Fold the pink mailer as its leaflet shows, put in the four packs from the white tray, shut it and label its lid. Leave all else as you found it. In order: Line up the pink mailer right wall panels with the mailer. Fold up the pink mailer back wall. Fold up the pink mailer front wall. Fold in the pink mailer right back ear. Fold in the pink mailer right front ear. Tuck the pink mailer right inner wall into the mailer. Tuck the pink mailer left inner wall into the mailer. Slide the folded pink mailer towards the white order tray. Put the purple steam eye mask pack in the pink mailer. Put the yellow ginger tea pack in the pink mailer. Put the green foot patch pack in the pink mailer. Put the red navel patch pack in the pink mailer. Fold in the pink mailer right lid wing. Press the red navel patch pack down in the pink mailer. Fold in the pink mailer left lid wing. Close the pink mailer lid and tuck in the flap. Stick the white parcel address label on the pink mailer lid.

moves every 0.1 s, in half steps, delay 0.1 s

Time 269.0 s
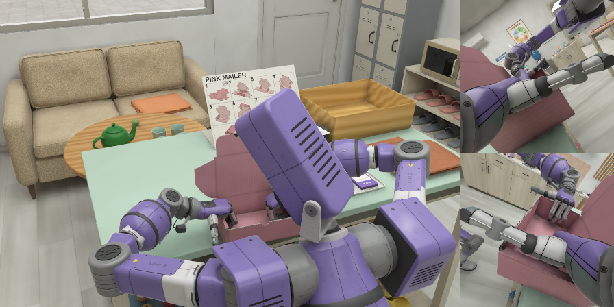C529 R538719523509599486402506480013t622501531i520532595m503528594r491533595e625656515 L500714512545588513415547475013t622498532i519468597m506471608r491467596e433678434

Rr499505507 L486526498i502506491r499502497
R509530500r499502505 L488530499i502506491r499501500
Rr499500503 L488534499i500506492r499500503
Rr499498502 L488536499i498506494r500499505
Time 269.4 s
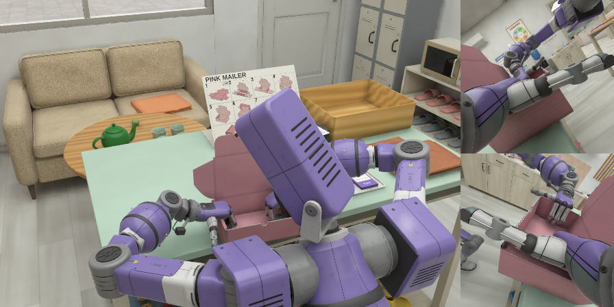C529 R538718523509599486402506479013t622501531i520532595m503528595r490535597e625656515 L500715512545588514415547475013t622498532i521469594m506471606r490468594e434679434

Rr500497501 L488536499i497506497r500498505
Rr502498502 Li497505498r501499501
Rr502500503 Li497504499
Rr501504506 Li498503499r500500498
